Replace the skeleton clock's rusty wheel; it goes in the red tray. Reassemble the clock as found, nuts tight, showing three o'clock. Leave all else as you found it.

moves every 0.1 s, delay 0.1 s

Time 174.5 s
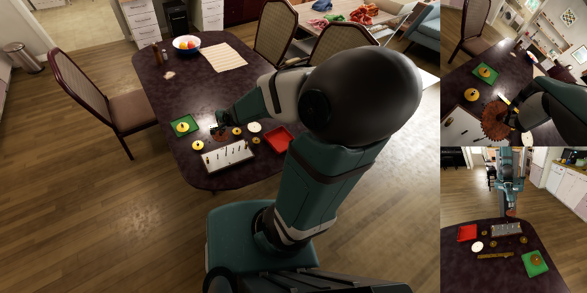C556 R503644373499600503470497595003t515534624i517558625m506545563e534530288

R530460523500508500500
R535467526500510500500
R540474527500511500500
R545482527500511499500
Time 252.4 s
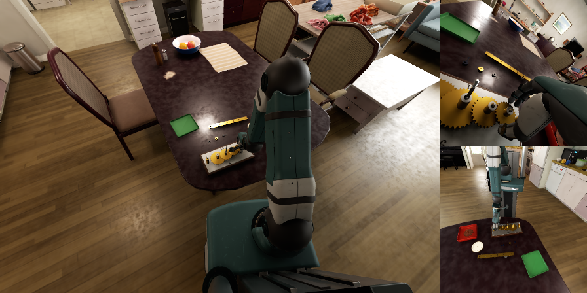C556 R529696380495600503501497600043t515517624i524573626m506576625e536558334

hold
R500496499
R500488499
R499481501
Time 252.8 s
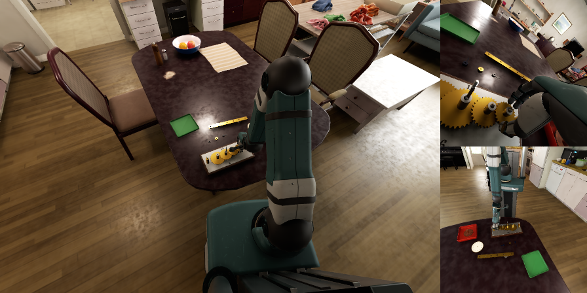C556 R529695380495600503501497600037t515521625i523573626m506573625e536558333

R499477503
R497481512500498499500
R493489525500496498500
R490497538500494497500
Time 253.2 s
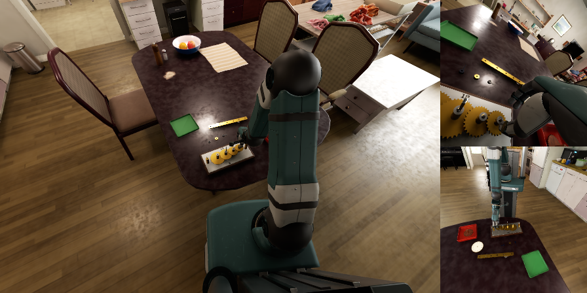C556 R528687384496600503499497600037t515521625i523573626m506573625e536551328

R488504545500493496500
R487509547501493496500
R487511547501493496500
R487513547501493496500
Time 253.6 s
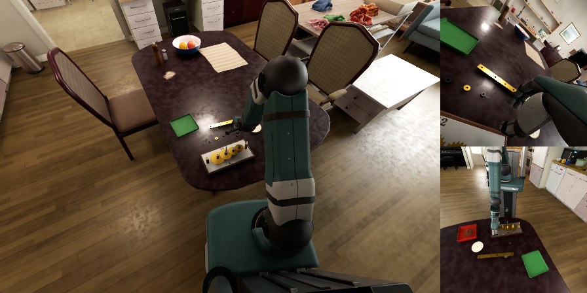C556 R523689403501600503488497599037t515521625i523573626m506573625e534557333

R487515546502493496500
R488516544502494496500
R489517541501494497500
R490517536501495497500
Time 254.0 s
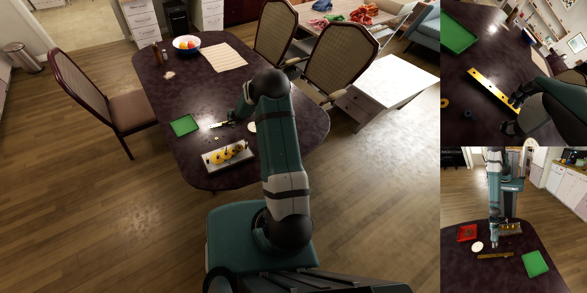C556 R518695422507600504479498598037t515521625i523573626m506573625e531570342

R491516530501496498500
R493514523501497498500
R495514516501498499500
R497510509501499499500
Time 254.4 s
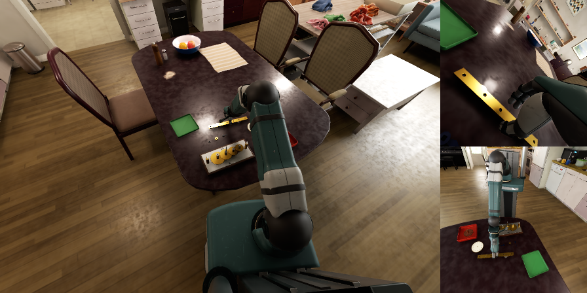C556 R515702434510599505473498596037t515521625i523573626m506573625e529582348

R499505503
R500500501501500500500
hold
hold
R500504500
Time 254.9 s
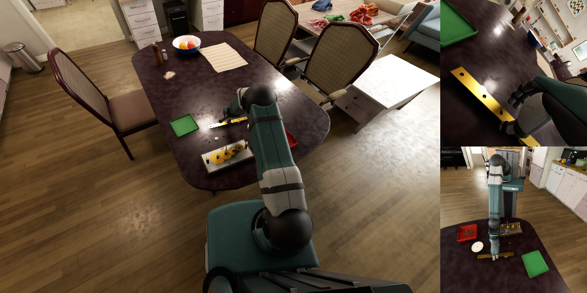C556 R515704436510599506472497596037t515521625i523573626m506573625e529586349

R500509500
R500512500500499499500
R500511500
R500507500
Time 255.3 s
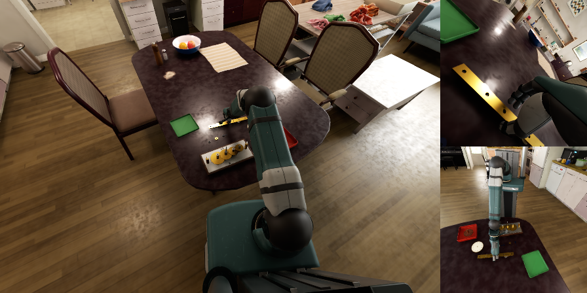C556 R515707436511599505472498596037t515521625i523573626m506573625e529589350

hold
hold
Rt500501500i500498500
Rt500512500i500487500m500488501
Ri500487500m500488501
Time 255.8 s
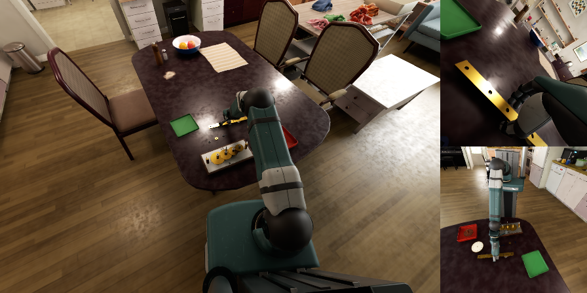C556 R515709436511599506471498596037t515521625i523572626m506573625e529590350

Rt500513500m500487500
Rt500501499i500497499m500498499
Rt501510497i499493498m500496497
Rt502518493i499490496m500492495
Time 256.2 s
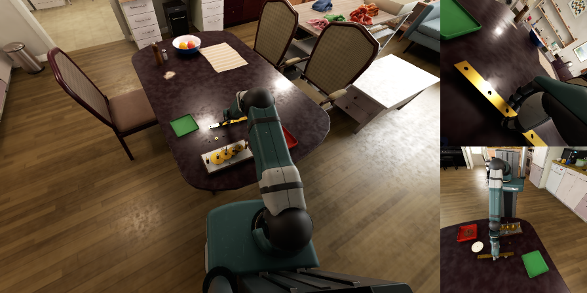C556 R515709436511599506471498596021t515528626i524563626m506563627e529590350

Rt502523492i498488496m500490495
hold
R500498500
R500497501t503522493
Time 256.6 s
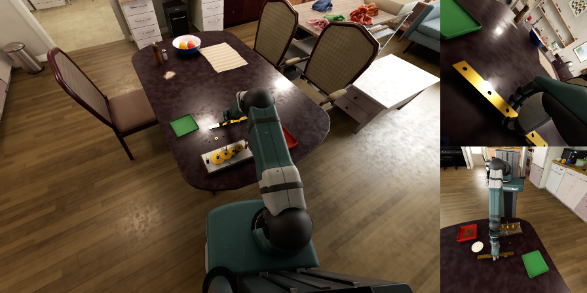C556 R515709436511599506471498596019t515529624i524562626m507563625e529590350

R500495501
R500494500
hold
hold
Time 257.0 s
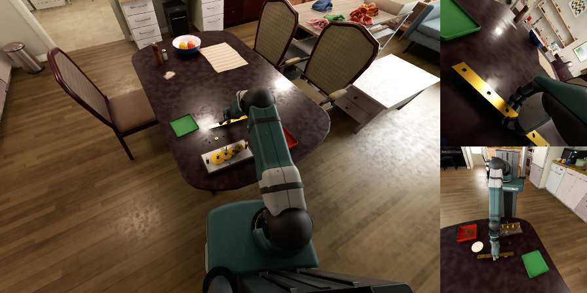C556 R515708436511599506471498596019t515529624i524562626m507563625e529589350

R500497500
R500490497
R500484493
R499479485
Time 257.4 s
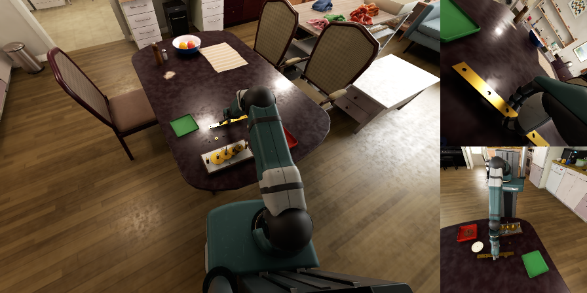C556 R515706436511599506471498596019t515529624i524562626m507563625e529587349

R499477477500500500500
R499475467500499500500
R498473461
R497473457500499500500
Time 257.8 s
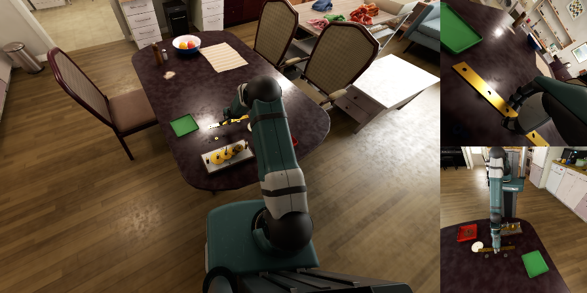C556 R514697426510599506471497596019t515529624i524562626m507563625e529575344

R497475454499499500500
R498476452499498500500
R498477452
R497479452499498501500
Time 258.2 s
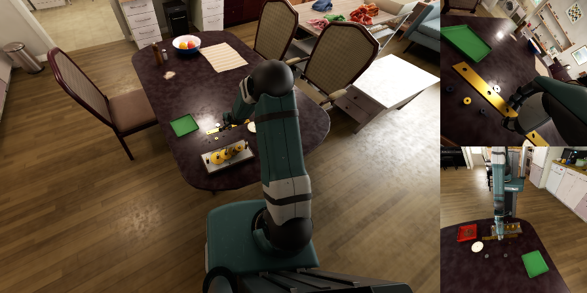C556 R513686407510599507468497595019t515529624i524562626m507563625e528559333

R496481452499498500500
R497484454499498500500
R498488458499498500500
R498494464499498500500
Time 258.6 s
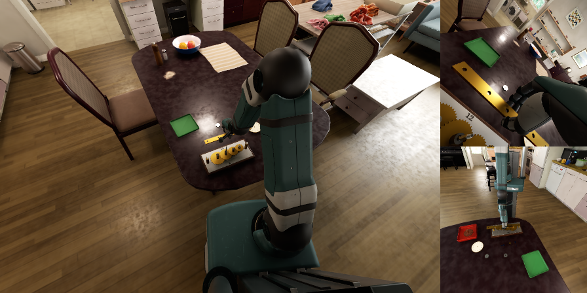C556 R512678387509599507466496594019t515529624i524562626m507563625e528547321

R498500471499498500500
R498506481
R498509490
R499507496
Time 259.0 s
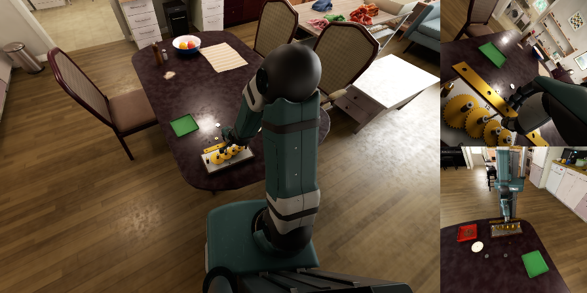C556 R511678374508599507463497593019t515529624i524562626m507563625e528543317

hold
R500499500500500500500
hold
hold
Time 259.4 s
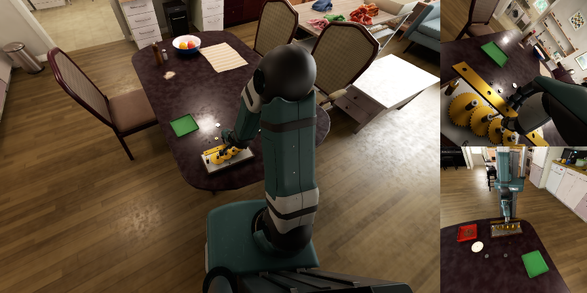C556 R511680373508599506463497593019t515529624i524562626m507563625e527544318

R500502500
R500505500
R500505501
R500503500
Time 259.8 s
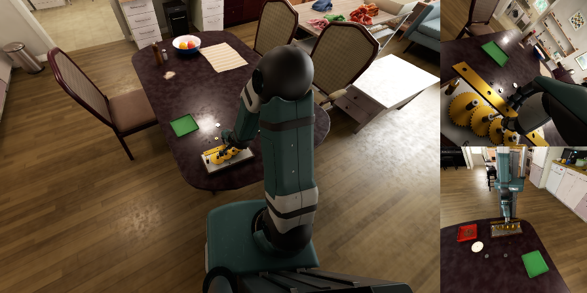C556 R511681373508599506463497593019t515529624i524562626m507563625e527545319

R500502499
R500502499
R500501500
Rt503522493m499491497
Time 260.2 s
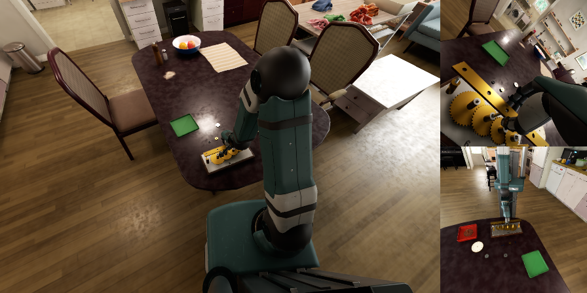C556 R511683373508599506463497593019t515529624i524562626m507563625e527546320

R500499500
hold
R500500500
R500502500
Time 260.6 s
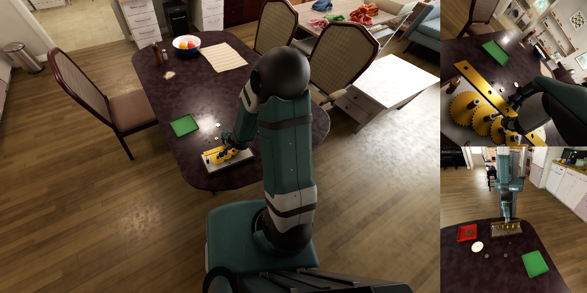C556 R511683373508599506463497593019t515529624i524562626m507563626e527547321

R500505500
R500507500
R500507499
hold
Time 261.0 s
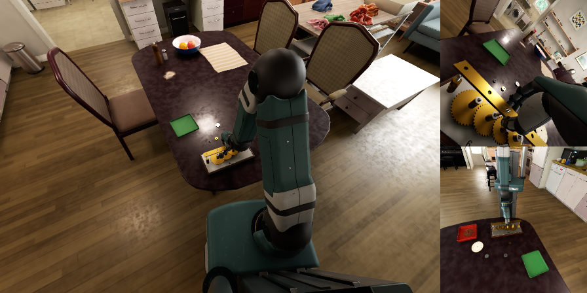C556 R511686373508599506463497593019t515529624i524562626m507563626e526548322

hold
R500499500
hold
R500500500
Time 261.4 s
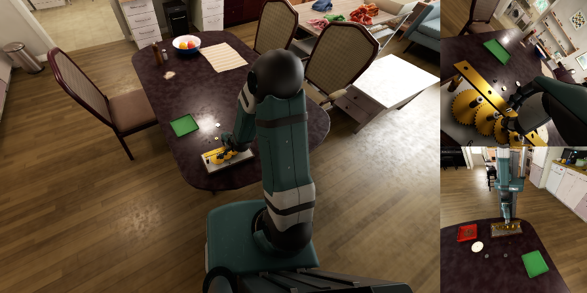C556 R510686373508599506463497593019t515529624i524562626m507563626e526549323

R500503500
R500506500500499499500
R500506500
R500504500
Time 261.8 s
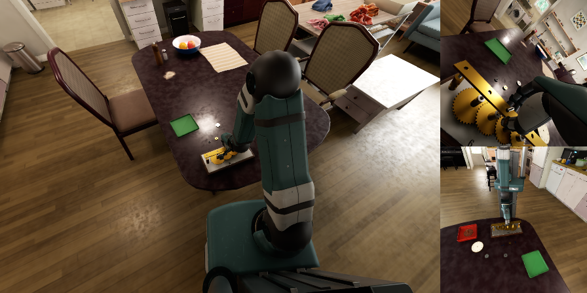C556 R510688373509599506462498593019t515529624i524562626m507563626e525550325

R501503499
R501503499
R500502500
hold
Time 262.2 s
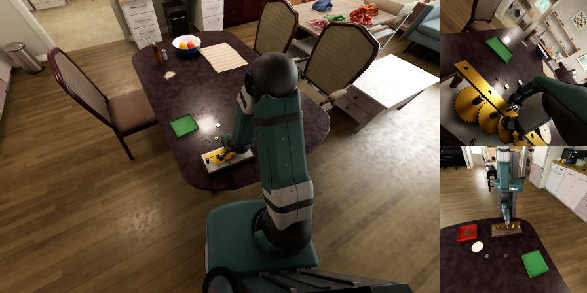C556 R511690373509599506462498593019t515529624i524562626m507563626e525552326

hold
hold
R500501500
R500503500
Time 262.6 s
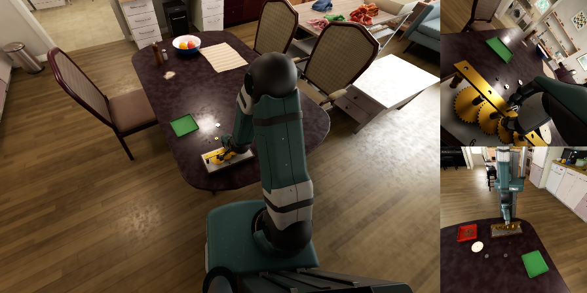C556 R511690373509599506462498593019t515529624i524562626m507563626e525552327

R500505500
R500505499
R500504499
R500504500
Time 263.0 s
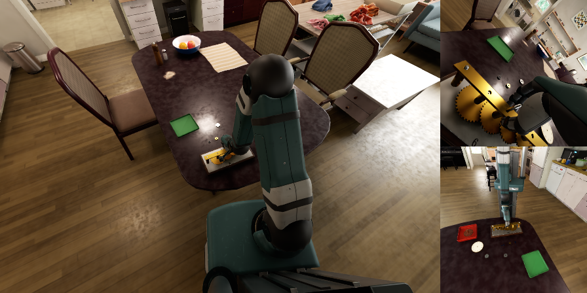C556 R511693373509599506462498593019t515529624i524562626m507563626e525554328

R500503500
R500502500
hold
hold
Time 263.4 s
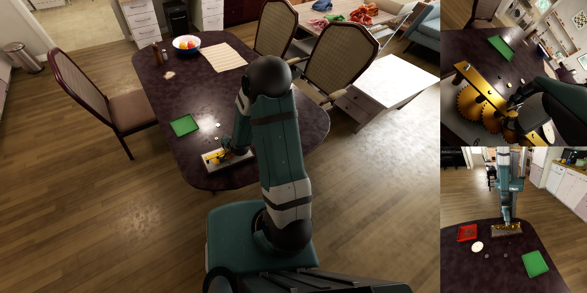C556 R511694373509599506462498593019t515529624i524562626m507563626e524555330

R500500500t502517495i499491497m499493497
Rt501506499i500497499m500498499
Rt500499500i500501500m500501500
Rt500497500i499503500m500503500
Rt500495500i499505500m500505500
Rt500484499i500518499m500517499
Rt500474499i500527499m500526499
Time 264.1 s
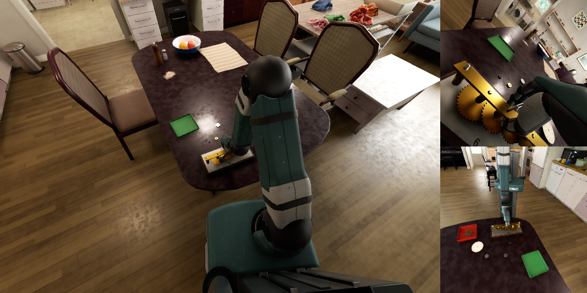C556 R511694373509599506462498593025t515525625i524566626m507566626e524555330

Rt500468499i500533499m500532500
Rt500475499m500526500
Ri500511499
Ri500505499
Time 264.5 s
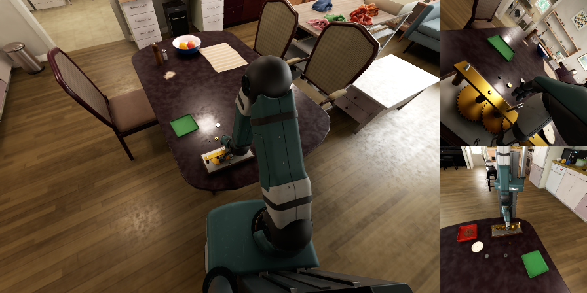C556 R511694373509599506462498593093t515493624i524601625m507600626e524555330

hold
hold
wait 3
R500499500
R500492500
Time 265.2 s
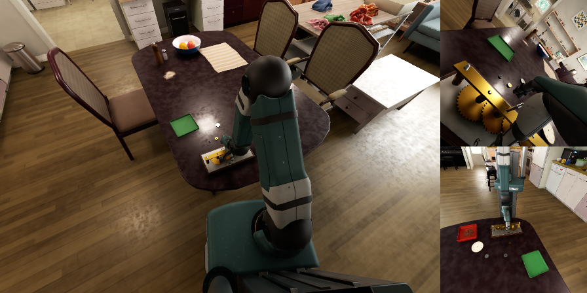C556 R511694373509599506462498593096t515488623i524606624m507606625e524555330

R500484500
R501478500
R501475499
R500473500
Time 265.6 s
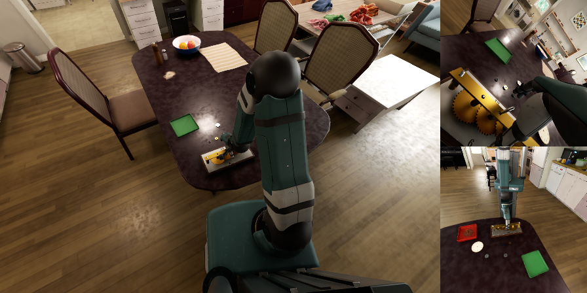C556 R511687373509599506462498593096t515488623i524606624m507606625e525550325

R500473501
R504474504500501500500
R509477510500504501500
R517488521500507501500
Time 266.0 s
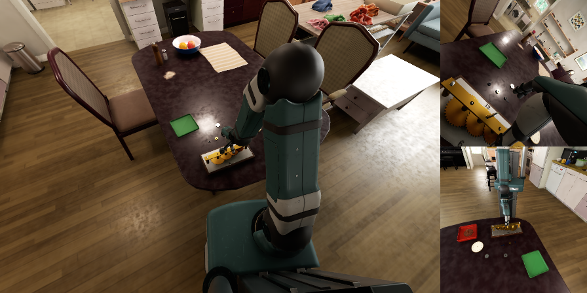C556 R512675375509599506463497593096t515488623i524606624m507606625e528542315

R526499531499510502500
R531507538499512502500
R534512540500512502500
R534516539500511502500
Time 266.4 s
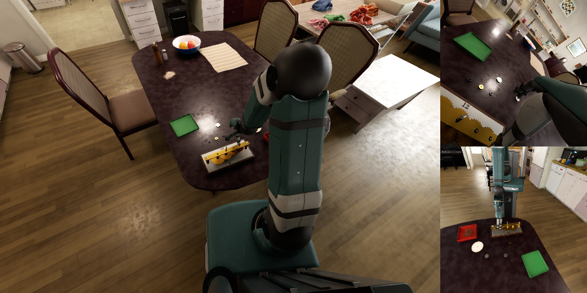C556 R522675388507600504478498598096t515488623i524606624m507606625e533544318

R534518539500511502500
R534520538500511502500
R534522537500510502500
R533524537501509502500
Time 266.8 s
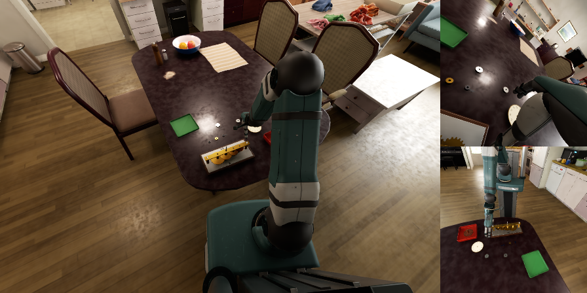C556 R536683404504600502494498600096t515488623i524606624m507606625e539553330

R532525536501508501500
R530526534501508501500
R527526531500507502500
R523525526500506501500
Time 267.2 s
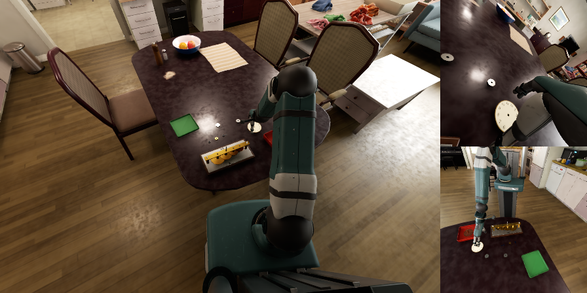C556 R549694419501600502507498600096t515488623i524606624m507606625e545566340

R518524520501504501500
R512522513501503500500
R508518507
R504510503501501500500
